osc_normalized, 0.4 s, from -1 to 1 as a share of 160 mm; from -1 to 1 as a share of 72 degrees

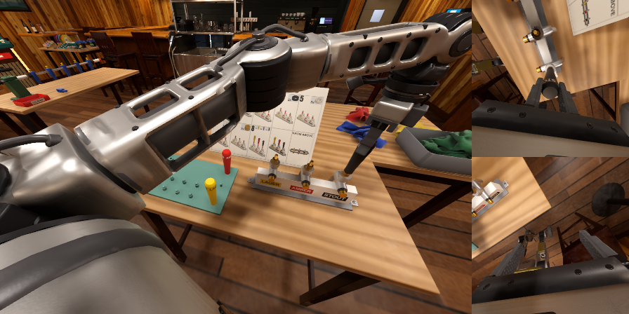R 377 -281 311, 0 0 -100, 0 -100 0, 110. L 535 -42 220, 0 0 -100, 97 -23 0, 29. Base. Head 34 42. Camera 109 47 456, 61 42 -67, 57 -82 0

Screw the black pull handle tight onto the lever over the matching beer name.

[0.000, 0.000, 0.000, 0.000, 0.000, 0.000, -1.00, 0.000, 0.000, 0.000, 0.000, 0.000, -0.227, 1.00, 0.000, 0.000, 0.000, 0.000, 0.000]
